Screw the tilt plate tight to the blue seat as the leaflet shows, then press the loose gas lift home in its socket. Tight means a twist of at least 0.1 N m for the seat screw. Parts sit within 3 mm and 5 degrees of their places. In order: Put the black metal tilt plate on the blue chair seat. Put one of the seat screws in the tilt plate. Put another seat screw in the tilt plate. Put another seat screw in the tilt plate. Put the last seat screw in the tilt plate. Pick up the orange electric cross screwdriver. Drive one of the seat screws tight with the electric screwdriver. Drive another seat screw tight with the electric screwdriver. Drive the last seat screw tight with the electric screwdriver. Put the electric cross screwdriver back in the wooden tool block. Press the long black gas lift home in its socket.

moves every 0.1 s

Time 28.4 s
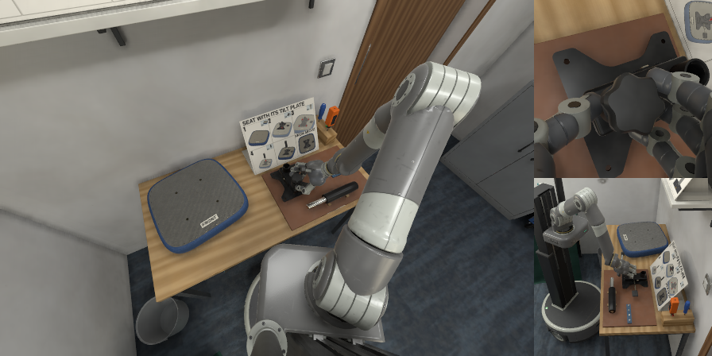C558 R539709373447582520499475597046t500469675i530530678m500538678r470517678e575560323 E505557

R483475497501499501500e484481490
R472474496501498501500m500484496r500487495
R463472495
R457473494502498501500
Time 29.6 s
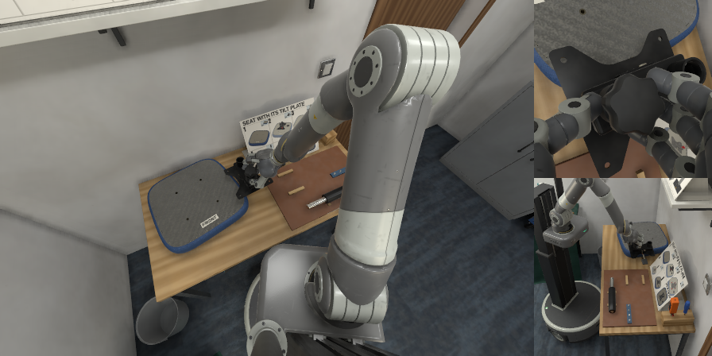C558 R483684366446582515490475596046t500469675i530531678m500538679r470516678e544541312 E505557

R450491494502497502500
R449495493
R448498493502498501500
R448499493502497501500
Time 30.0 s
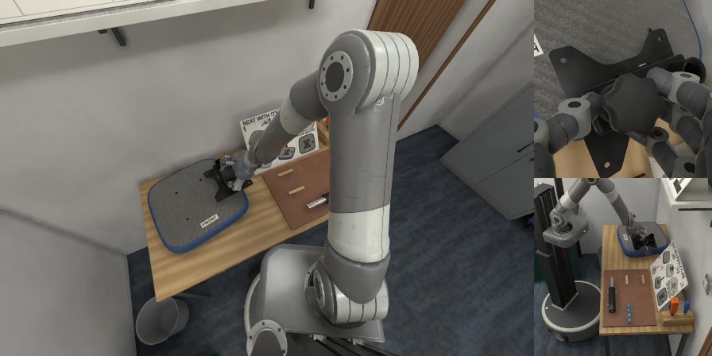C558 R460684363445582513486476596046t500469675i530531678m500538679r470516678e534544314 E505557

R449498494503497501500
R449498493503498502500
R450498494502498502500
R453498495502498501500
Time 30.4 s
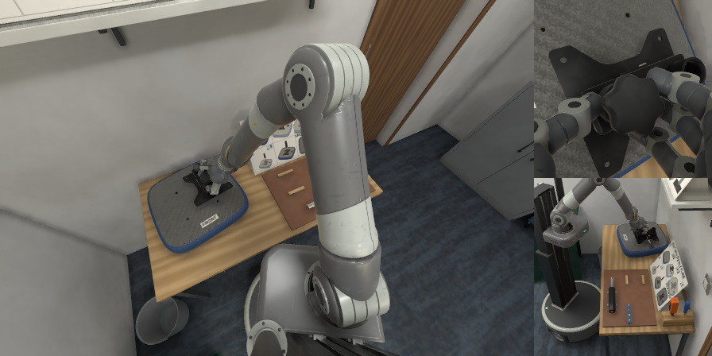C558 R437687359444582511483475595046t500469675i530531679m500538679r470516678e521549317 E505557

R462499497502498501500
R472500498
R485500500i500484495m500483495r500489495
R494498502
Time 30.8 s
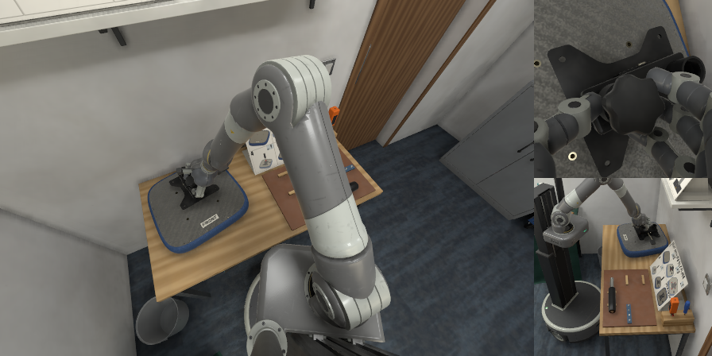C558 R424690357444583510481476595046t500469675i530530678m500538679r470515678e511553317 E505557

R500496502
hold
hold
hold
